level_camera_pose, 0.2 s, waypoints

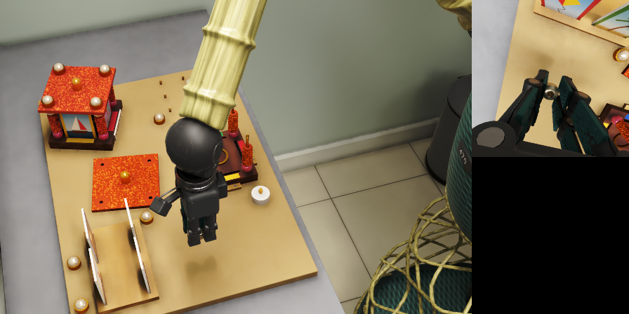R -64 960 646, -1 100 0, -33 0 95, 18. Camera 1077, 0 76 65, 100 0 0
R484740412499600500467500595018

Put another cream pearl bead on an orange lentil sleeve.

R490734426500600500467500595010
